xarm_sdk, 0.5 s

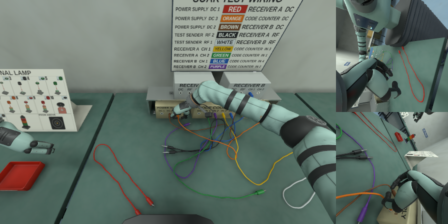R 555 -52 73, 20 2 -98, -10 99 0, 6, tips 18 25 89, 16 51 92, 6 38 53. L 333 353 201, 33 -12 -94, 34 94 0, 8, tips 15 -25 90, 14 -55 92, 5 -36 62. Base. Head 0 39. Camera 152 1 553, 68 0 -73, 0 -100 0
right.set_servo_cartesian([555.4, -51.6, 73.0, -179.9, 11.5, -174.0])
right.set_gripper_position(65)
right.move_thumb(18.4, 25.5, 89.2)
right.move_index(15.5, 50.6, 91.6)
right.move_middle(5.7, 37.8, 53.1)
left.set_servo_cartesian([333.0, 353.0, 200.8, -179.7, 20.3, 160.1])
left.set_gripper_position(87)
left.move_thumb(14.6, -24.7, 90.3)
left.move_index(14.5, -54.7, 91.7)
left.move_middle(5.3, -36.5, 62.5)
base.move(0.0, 0.0, 0.0)
head.move(0.0, 39.0)

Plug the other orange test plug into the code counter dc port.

right.set_servo_cartesian([510.3, -51.1, 105.5, -180.1, 11.0, -173.9])
right.set_gripper_position(87)
right.move_thumb(15.4, 24.5, 90.2)
right.move_index(14.7, 54.0, 91.1)
right.move_middle(4.7, 37.1, 62.0)
left.set_servo_cartesian([333.8, 353.5, 200.2, -179.6, 20.3, 160.1])
left.set_gripper_position(91)
left.move_thumb(14.4, -24.7, 90.3)
left.move_index(14.2, -54.4, 91.6)
left.move_middle(5.1, -37.0, 62.4)
base.move(-0.2, 0.0, 0.0)
